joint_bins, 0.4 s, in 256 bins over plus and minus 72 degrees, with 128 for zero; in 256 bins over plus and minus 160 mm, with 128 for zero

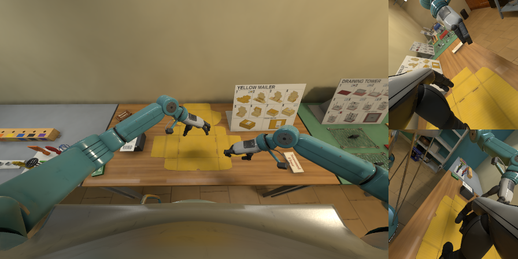R joints 23 57 -49 113 81 -52 -46, 328 -187 182, 1 5 -100, 17 98 6, 28, tips 16 17 106, 16 77 108, 6 44 74. L joints 47 16 -59 79 67 -63 -41, 451 -9 195, 4 -2 -100, -9 100 -2, 96, tips 15 10 124, 21 -103 125, 4 -104 125. Torso joints 485. Base. Head 0 55. Camera 95 0 732, 58 0 -82, 0 -100 0

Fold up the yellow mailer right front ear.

126 128 130 128 126 128 128 73 128 128 128 128 128 128 128 128 128 126 127 131 129 125 127 127 255 128 128 128 128 128 128 128 128 128 99 128 128 128 128 128
